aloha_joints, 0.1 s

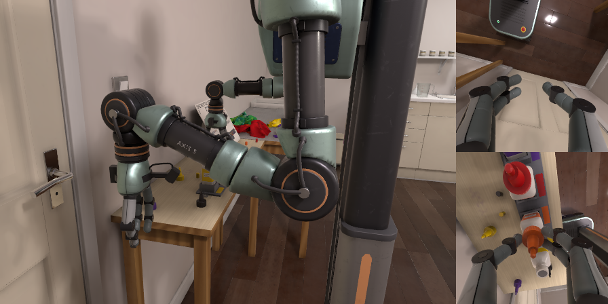R joints -8 47 97 46 -86 -164, 383 -467 146, 0 0 -100, -98 19 0, 29, tips 0 -23 146, 12 23 147, -12 22 147. L joints -14 6 126 6 -112 -74, 328 253 183, 0 0 -100, -22 98 0, 34, tips 0 26 145, 12 -25 146, -12 -25 146. Torso joints 893. Base. Camera 29 759 513, 23 -93 -28, -97 -24 2
[-0.236, 0.101, 2.199, 0.107, -1.963, -1.286, 0.27, 0.000, 0.026, 0.145, 0.012, -0.025, 0.146, -0.012, -0.025, 0.146, -0.148, 0.821, 1.694, 0.809, -1.504, -2.860, 0.23, 0.000, -0.023, 0.146, 0.012, 0.023, 0.147, -0.012, 0.022, 0.147, 0.893, 0.000, 0.000, 0.000]

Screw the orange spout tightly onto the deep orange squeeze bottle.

[-0.236, 0.101, 2.199, 0.107, -1.964, -1.286, 0.27, 0.000, 0.026, 0.145, 0.012, -0.025, 0.146, -0.012, -0.026, 0.146, -0.149, 0.822, 1.693, 0.811, -1.504, -2.547, 0.09, 0.000, 0.000, 0.136, 0.012, 0.008, 0.142, -0.012, 0.005, 0.141, 0.893, 0.000, 0.000, 0.000]
